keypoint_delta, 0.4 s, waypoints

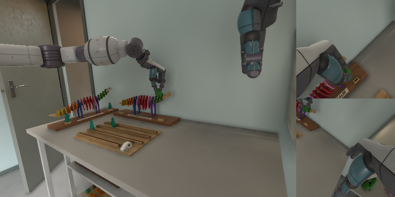R 234 12 358, 0 100 0, 51 0 86, 119, tips 21 -14 152, 30 130 154, 6 130 155. L 51 107 869, 2 100 1, -81 2 -59, 1, tips 21 -42 153, 24 -72 155, 9 -55 79. Base. Camera 338, -1 18 98, 100 6 0

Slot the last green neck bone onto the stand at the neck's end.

R500500500500500500500500500 L533489554506500507492499509t501492498i501509497m500500500 B500500500
